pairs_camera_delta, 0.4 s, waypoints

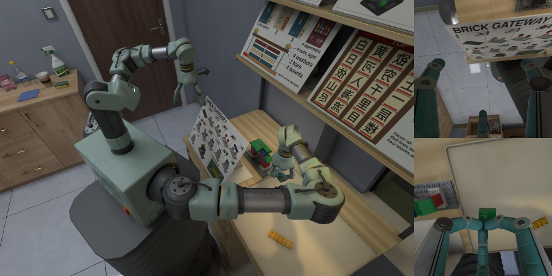R 318 164 968, 8 71 70, -21 69 -69, 4, tips 0 -10 133, 9 5 132, -9 5 133. L -76 -198 1082, 8 71 70, 76 41 -51, 142, tips 0 82 147, 71 -41 147, -71 -41 147. Base. Camera 944, -8 -71 -70

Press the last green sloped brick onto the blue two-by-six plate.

R: position x=-22 y=-67 z=+43 rotation rx=+4.3 ry=+38.6 rz=+37.1 grip=-4 thumb thumb_x=+0 thumb_y=+4 thumb_z=-3 index index_x=-6 index_y=-3 index_z=-5 middle middle_x=+6 middle_y=-5 middle_z=-5 | L: position x=+0 y=+0 z=+0 rotation rx=-0.1 ry=+0.0 rz=+0.0 | base forward=+0 left=+0 turn_left=+0.0
